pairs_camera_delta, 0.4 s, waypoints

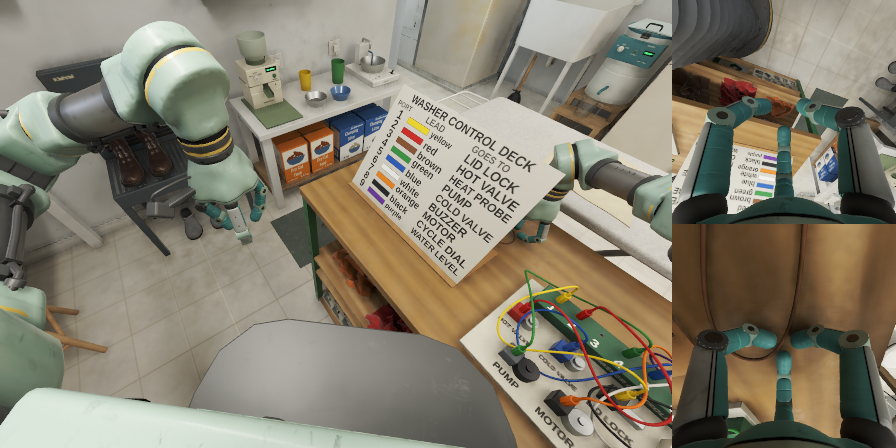R 481 22 733, 0 63 78, 99 13 -10, 18, tips 0 -18 132, 14 8 133, -14 8 133. L -158 0 462, 0 63 78, -99 -9 8, 34, tips 0 25 147, 21 -12 146, -22 -12 146. Base. Camera 1406, 0 -63 -78

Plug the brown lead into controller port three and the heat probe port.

R: position x=+0 y=+0 z=+0 rotation rx=+0.1 ry=+0.0 rz=+0.0 grip=-15 thumb thumb_x=+0 thumb_y=+7 thumb_z=+0 index index_x=-8 index_y=-4 index_z=+0 middle middle_x=+7 middle_y=-4 middle_z=+0 | L: position x=+0 y=+0 z=+0 index index_x=+0 index_y=+0 index_z=+0 middle middle_x=+0 middle_y=+0 middle_z=+0 | base forward=+0 left=+0 turn_left=+0.0
